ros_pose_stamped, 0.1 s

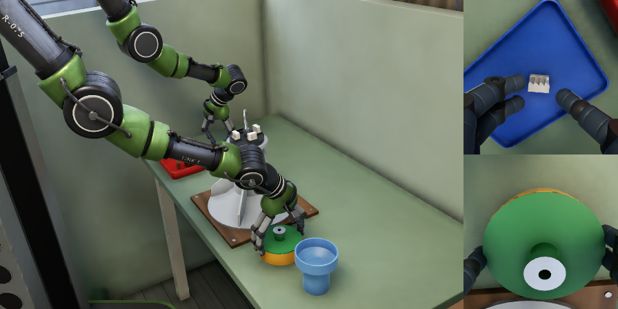R 570 -36 44, 0 0 -100, -85 -53 0, 100, tips 0 -57 145, 12 60 147, -12 60 147. L 365 501 46, 0 0 -100, -98 20 0, 28, tips 0 23 146, 12 -22 147, -12 -23 147. Base. Camera 580 -921 759, -11 87 -47, 99 8 -8
right_pose: {position: {x: 0.5703, y: -0.0358, z: 0.0438}, orientation: {x: 0.874, y: -0.486, z: 0.002, w: 0.000}}
right_gripper: {position: 0.0996}
right_thumb: {thumb_x: 0.0000, thumb_y: -0.0568, thumb_z: 0.1455}
right_index: {index_x: 0.0115, index_y: 0.0599, index_z: 0.1466}
right_middle: {middle_x: -0.0115, middle_y: 0.0599, middle_z: 0.1466}
left_pose: {position: {x: 0.3646, y: 0.5013, z: 0.0460}, orientation: {x: 0.632, y: -0.775, z: 0.001, w: 0.000}}
left_gripper: {position: 0.0284}
left_thumb: {thumb_x: 0.0000, thumb_y: 0.0231, thumb_z: 0.1455}
left_index: {index_x: 0.0115, index_y: -0.0223, index_z: 0.1468}
left_middle: {middle_x: -0.0115, middle_y: -0.0225, middle_z: 0.1471}
base: {forward: 0.0000, left: 0.0000, turn_left: 0.000}

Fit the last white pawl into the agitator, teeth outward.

right_pose: {position: {x: 0.5706, y: -0.0357, z: 0.0440}, orientation: {x: 0.874, y: -0.486, z: 0.001, w: 0.000}}
right_gripper: {position: 0.0846}
right_thumb: {thumb_x: 0.0000, thumb_y: -0.0387, thumb_z: 0.1465}
right_index: {index_x: 0.0115, index_y: 0.0440, index_z: 0.1484}
right_middle: {middle_x: -0.0115, middle_y: 0.0430, middle_z: 0.1484}
left_pose: {position: {x: 0.3654, y: 0.5007, z: 0.0288}, orientation: {x: 0.632, y: -0.775, z: 0.001, w: 0.000}}
left_gripper: {position: 0.0285}
left_thumb: {thumb_x: 0.0000, thumb_y: 0.0232, thumb_z: 0.1455}
left_index: {index_x: 0.0115, index_y: -0.0228, index_z: 0.1469}
left_middle: {middle_x: -0.0115, middle_y: -0.0222, middle_z: 0.1470}
base: {forward: 0.0001, left: 0.0000, turn_left: 0.000}
